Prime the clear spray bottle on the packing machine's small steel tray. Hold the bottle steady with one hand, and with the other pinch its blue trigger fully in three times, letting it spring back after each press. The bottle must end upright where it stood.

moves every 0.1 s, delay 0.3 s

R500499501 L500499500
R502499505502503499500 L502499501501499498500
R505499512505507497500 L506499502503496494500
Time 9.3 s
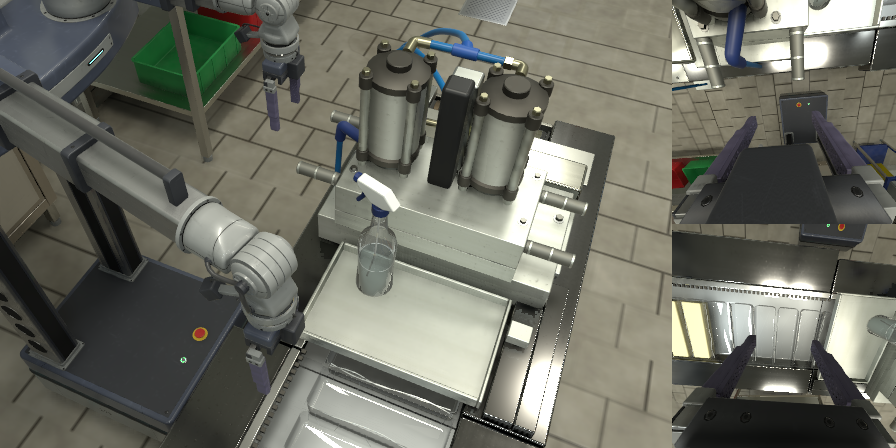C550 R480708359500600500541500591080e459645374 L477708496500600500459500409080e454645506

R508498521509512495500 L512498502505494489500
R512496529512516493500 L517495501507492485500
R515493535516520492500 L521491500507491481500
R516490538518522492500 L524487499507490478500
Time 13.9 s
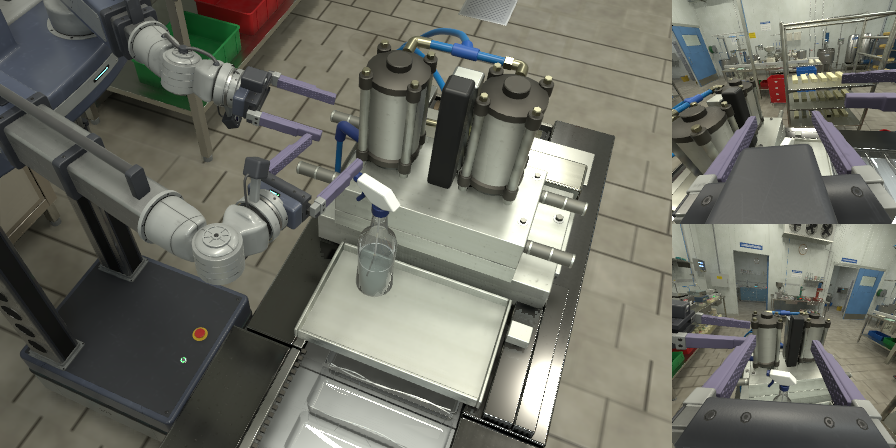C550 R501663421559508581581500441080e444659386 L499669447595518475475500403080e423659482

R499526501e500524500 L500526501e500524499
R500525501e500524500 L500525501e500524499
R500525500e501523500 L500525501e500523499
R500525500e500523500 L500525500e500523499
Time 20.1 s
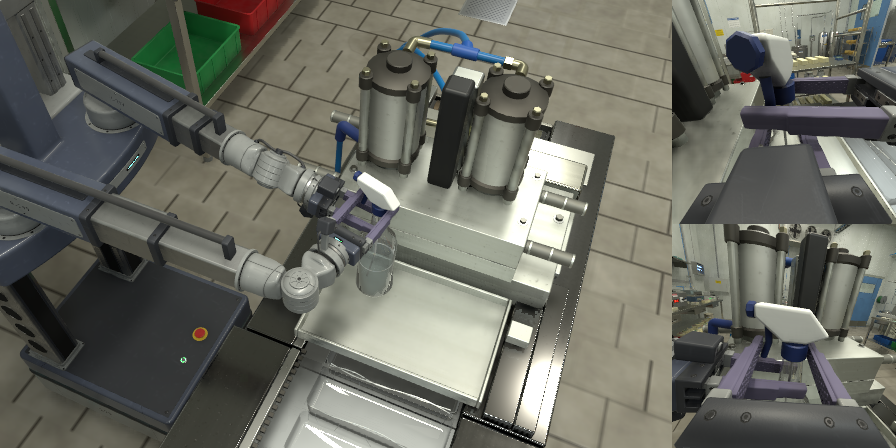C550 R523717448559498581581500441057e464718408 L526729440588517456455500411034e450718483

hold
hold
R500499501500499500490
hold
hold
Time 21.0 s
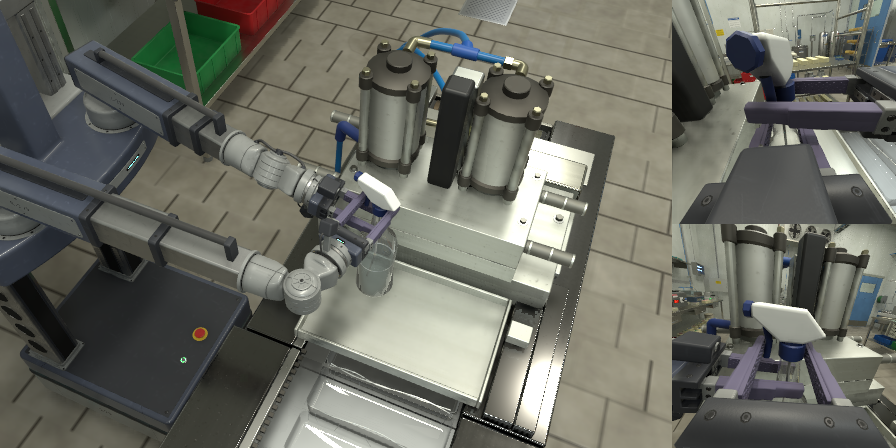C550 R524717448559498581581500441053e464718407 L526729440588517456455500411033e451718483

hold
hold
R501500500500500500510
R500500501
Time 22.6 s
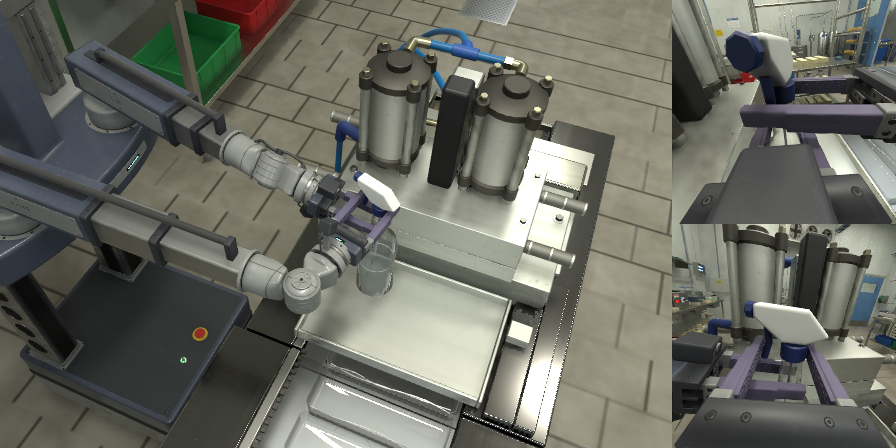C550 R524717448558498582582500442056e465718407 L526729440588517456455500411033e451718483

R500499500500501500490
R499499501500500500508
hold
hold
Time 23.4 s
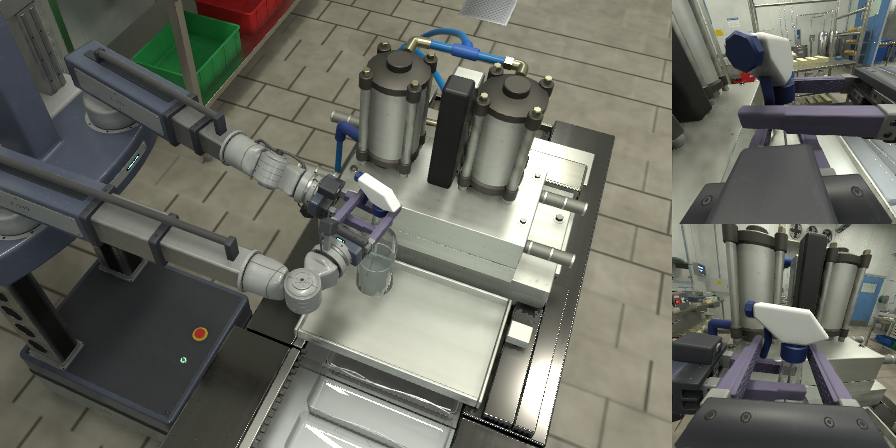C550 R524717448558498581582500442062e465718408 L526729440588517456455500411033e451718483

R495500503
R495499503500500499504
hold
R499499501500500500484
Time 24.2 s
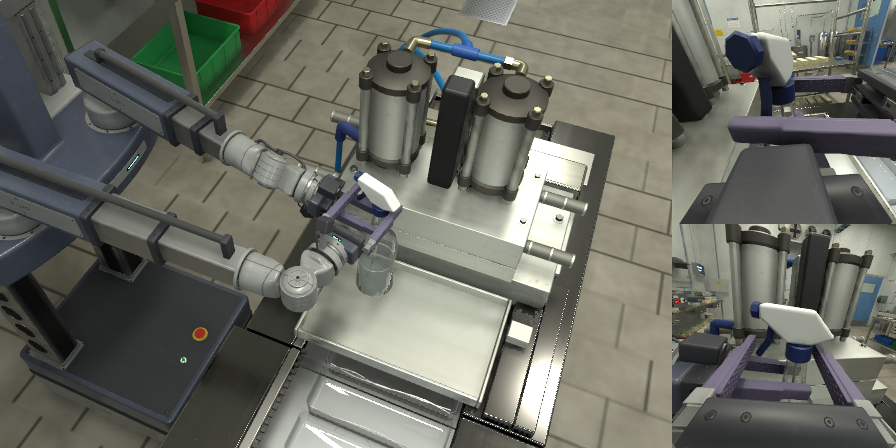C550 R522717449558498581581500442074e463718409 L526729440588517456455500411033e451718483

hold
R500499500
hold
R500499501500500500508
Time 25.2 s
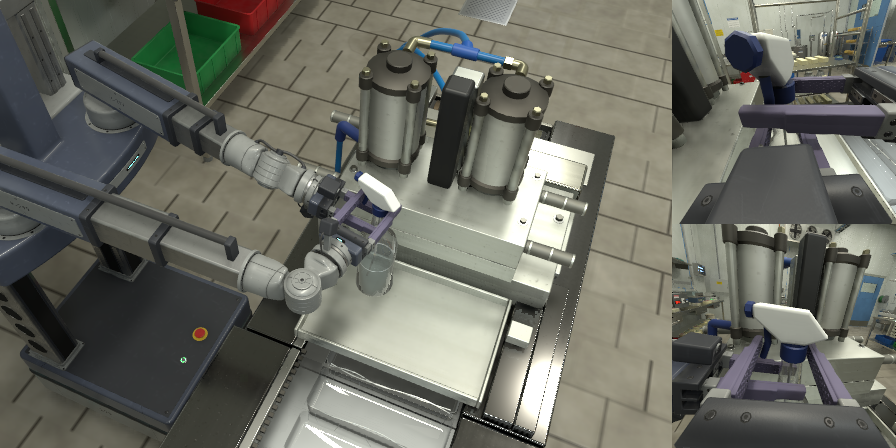C550 R524717448558498581581500442062e464718408 L526729440588517456455500411033e451718483

R495499503
R496499503500500500504
R497499502
R498499501500500500500
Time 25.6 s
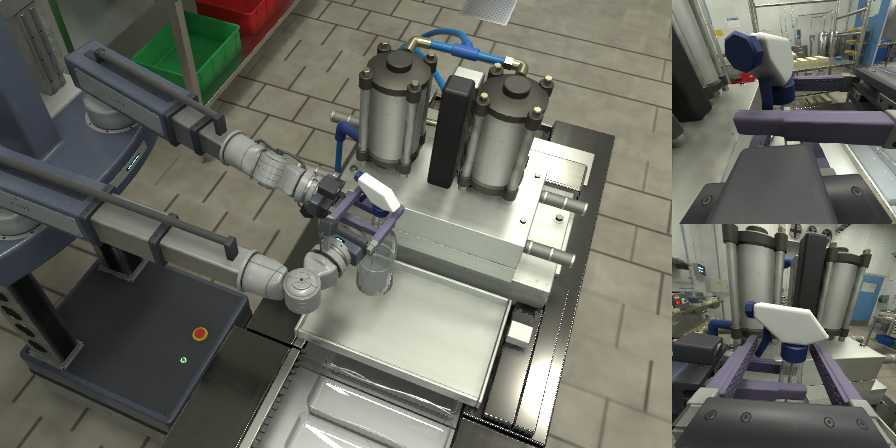C550 R523717449558498581581500442077e464718408 L526729440588517456455500411033e451718483

R499499501
hold
hold
R497499496 L499499500500500500527
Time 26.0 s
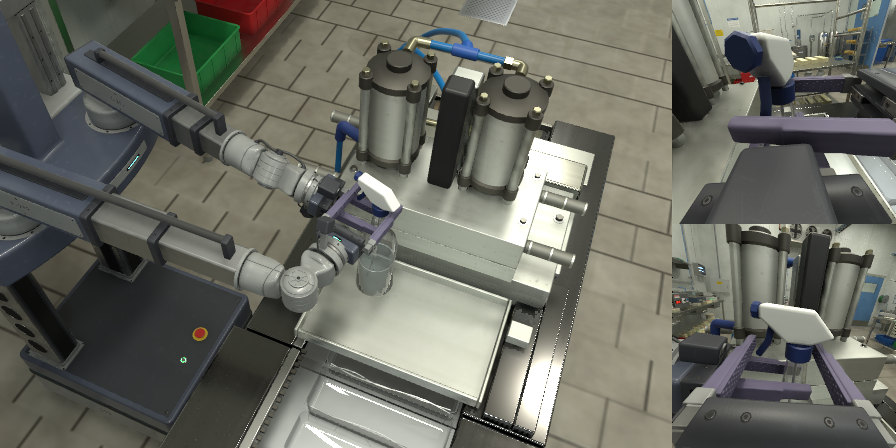C550 R522717449558498581581500442080e463718409 L526729440588517456455500411033e451718483

R493499491
R489499485
R486499481
R482499476
R480499474 L499499501
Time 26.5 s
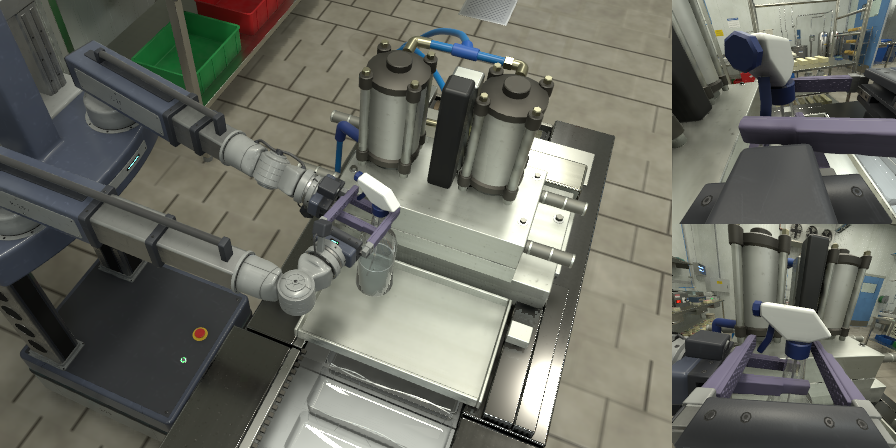C550 R520717446558498581581500442080e461718406 L526729440588517456455500411040e450718483

R480499473 L495500503500498500500
R481499473 L488500506500497500500
R482499475 L478499509500494500500
R484499478 L469499512500492500500
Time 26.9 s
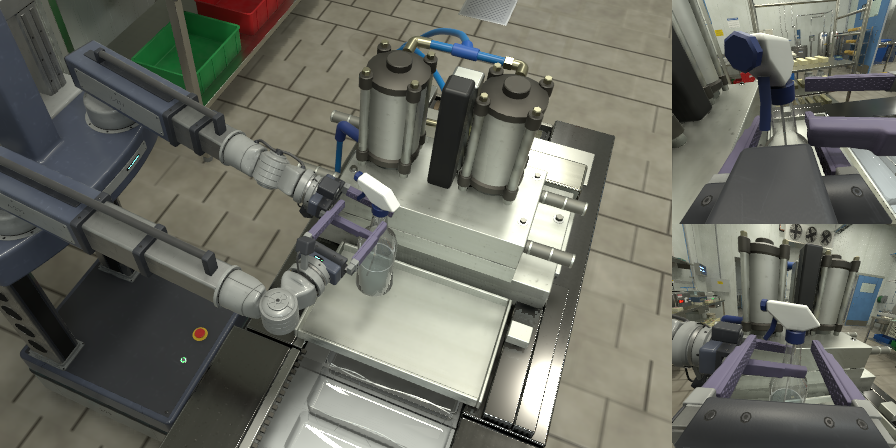C550 R511717434558498581581500442080e454718397 L525729441589517457456500410060e450718483

R486499482 L462499512500490500500
R488499485 L459499511500489500520
R491499488 L462499507500490500500
R494499491 L467499505500491500500
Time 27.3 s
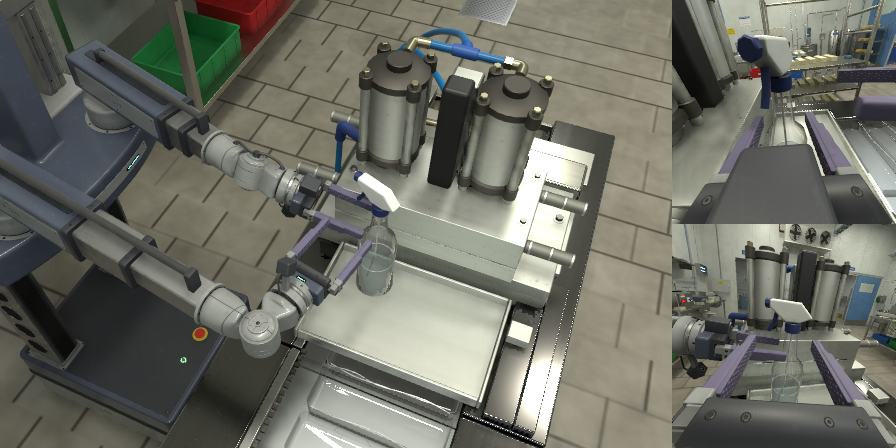C550 R506717426558498581581500442080e449718390 L514729445592517466465500406060e437718483

R496499494 L474499503500493500500
R497499497 L481499501500495500500
L490499500
hold
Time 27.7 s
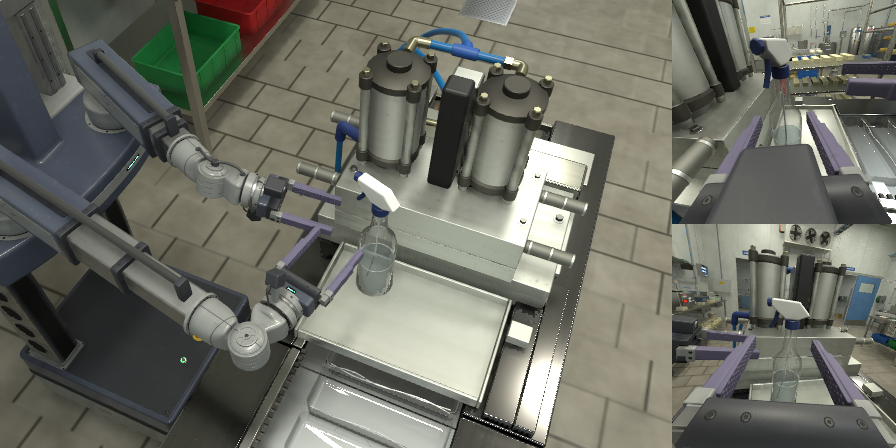C550 R503717422558498581581500442080e446718386 L500729447596517478477500403073e424718480

hold
hold
R500499500
hold
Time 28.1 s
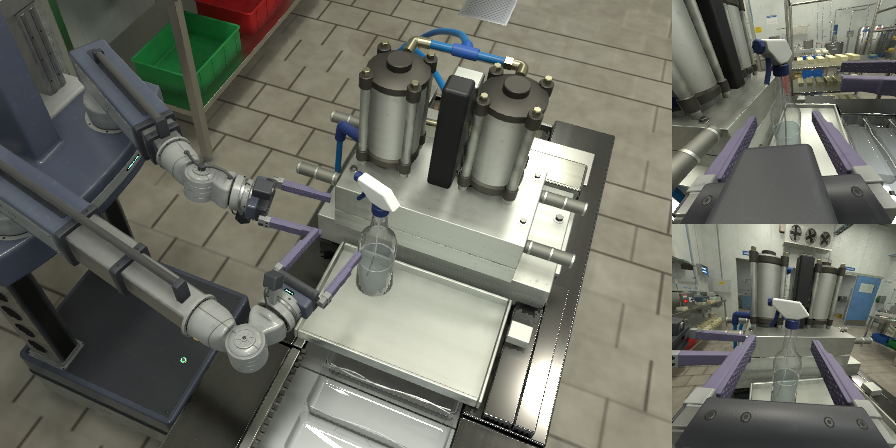C550 R502717422558498581581500442080e446718386 L497729447597517480480500402080e421718479

hold
hold
hold
hold
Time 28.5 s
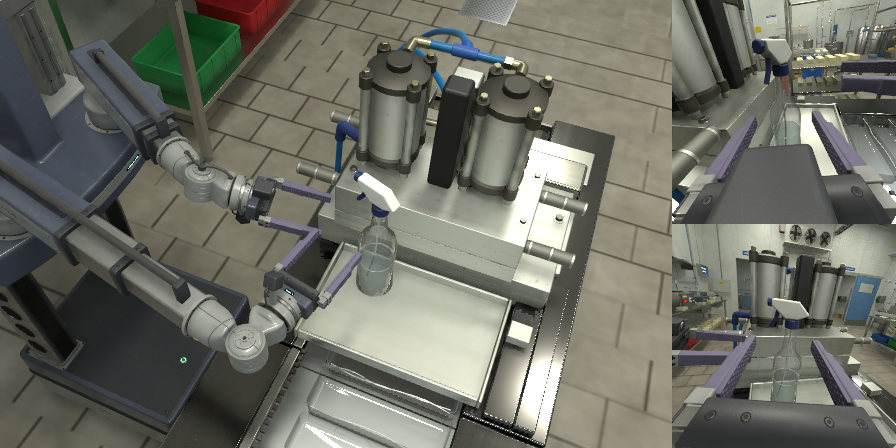C550 R502717422558498581581500442080e446718386 L497729447596517480479500402080e421718479

hold
hold
hold
hold
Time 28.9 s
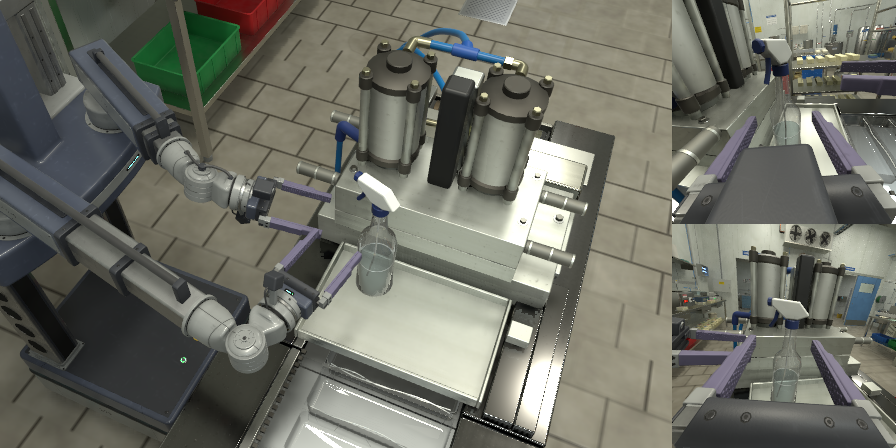C550 R502717422558498581581500442080e446718386 L497729447596517480479500402080e421718479

done
